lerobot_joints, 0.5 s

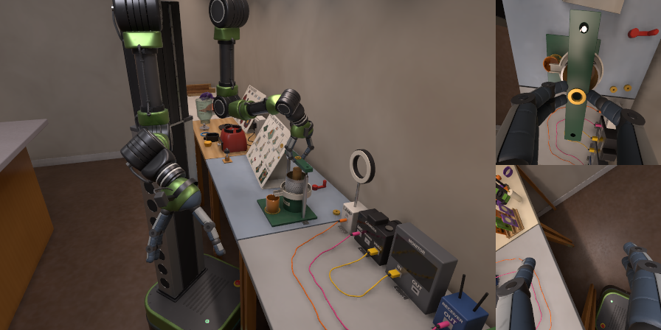R joints 46 -4 116 40 -69 101, 461 -519 309, 36 -36 -86, -89 -42 -19, 126, tips 0 -75 146, 12 74 147, -12 74 147. L joints -14 -10 118 -31 -89 -123, 422 188 245, -4 -5 -100, 67 74 -6, 25, tips 0 20 144, 12 -23 146, -12 -23 146. Torso joints 833. Base. Camera 833 -878 745, -47 77 -43, 86 52 0
{"right_j1.pos": 46.1, "right_j2.pos": -4.4, "right_j3.pos": 115.8, "right_j4.pos": 40.1, "right_j5.pos": -69.3, "right_j6.pos": 100.6, "right_grip.pos": 100, "right_thumb_x.pos": 0.0, "right_thumb_y.pos": -74.9, "right_thumb_z.pos": 145.6, "right_index_x.pos": 11.5, "right_index_y.pos": 73.7, "right_index_z.pos": 146.7, "right_middle_x.pos": -11.5, "right_middle_y.pos": 73.6, "right_middle_z.pos": 146.7, "left_j1.pos": -13.7, "left_j2.pos": -9.9, "left_j3.pos": 118.4, "left_j4.pos": -31.4, "left_j5.pos": -88.8, "left_j6.pos": -123.5, "left_grip.pos": 20, "left_thumb_x.pos": 0.0, "left_thumb_y.pos": 19.7, "left_thumb_z.pos": 144.2, "left_index_x.pos": 11.5, "left_index_y.pos": -22.5, "left_index_z.pos": 146.3, "left_middle_x.pos": -11.5, "left_middle_y.pos": -22.6, "left_middle_z.pos": 146.1, "t1.pos": 833.4, "forward.pos": 0.0, "left.pos": 0.0, "turn_left.pos": 0.0}

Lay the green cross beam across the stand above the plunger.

{"right_j1.pos": 46.1, "right_j2.pos": -4.4, "right_j3.pos": 115.8, "right_j4.pos": 40.1, "right_j5.pos": -69.3, "right_j6.pos": 100.5, "right_grip.pos": 100, "right_thumb_x.pos": 0.0, "right_thumb_y.pos": -74.8, "right_thumb_z.pos": 145.6, "right_index_x.pos": 11.5, "right_index_y.pos": 73.6, "right_index_z.pos": 146.8, "right_middle_x.pos": -11.5, "right_middle_y.pos": 73.6, "right_middle_z.pos": 146.8, "left_j1.pos": -13.7, "left_j2.pos": -10.5, "left_j3.pos": 114.9, "left_j4.pos": -31.5, "left_j5.pos": -85.2, "left_j6.pos": -121.3, "left_grip.pos": 8, "left_thumb_x.pos": 0.0, "left_thumb_y.pos": -10.9, "left_thumb_z.pos": 127.6, "left_index_x.pos": 11.5, "left_index_y.pos": 7.1, "left_index_z.pos": 133.8, "left_middle_x.pos": -11.5, "left_middle_y.pos": 6.3, "left_middle_z.pos": 133.2, "t1.pos": 833.5, "forward.pos": 0.2, "left.pos": 0.1, "turn_left.pos": 0.0}
